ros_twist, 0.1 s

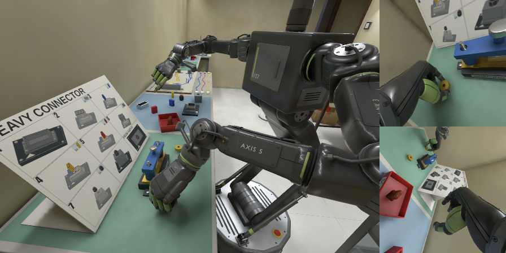R 471 -255 175, 58 -5 -81, 32 93 17, 33, tips 15 13 124, 15 80 126, 6 43 74, -10 40 66, -22 39 60. L 520 238 20, 0 -1 -100, -97 -24 0, 11, tips 16 -29 124, 15 -67 125, 7 -44 72, -10 -40 63, -21 -39 58. Base. Camera 552 530 427, -26 -82 -51, -96 28 2

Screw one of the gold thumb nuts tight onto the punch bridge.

right_twist: {linear: {x: 0.000, y: 0.000, z: 0.000}, angular: {x: 0.00, y: 0.00, z: 0.00}}
right_gripper: {position: 0.033}
right_thumb: {thumb_x: 0.000, thumb_y: 0.000, thumb_z: 0.000}
right_index: {index_x: 0.000, index_y: 0.000, index_z: 0.000}
right_middle: {middle_x: 0.000, middle_y: 0.000, middle_z: 0.000}
right_ring: {ring_x: 0.000, ring_y: 0.000, ring_z: 0.000}
right_little: {little_x: 0.000, little_y: 0.000, little_z: 0.000}
left_twist: {linear: {x: 0.006, y: -0.019, z: 0.117}, angular: {x: 0.00, y: 0.00, z: 0.00}}
left_gripper: {position: 0.000}
left_thumb: {thumb_x: 0.000, thumb_y: 0.000, thumb_z: 0.000}
left_index: {index_x: 0.000, index_y: 0.000, index_z: 0.000}
left_middle: {middle_x: 0.000, middle_y: 0.000, middle_z: 0.000}
left_ring: {ring_x: 0.000, ring_y: 0.000, ring_z: 0.000}
left_little: {little_x: 0.000, little_y: -0.010, little_z: -0.008}
cmd_vel: {linear: {x: 0.000, y: 0.000}, angular: {z: 0.00}}
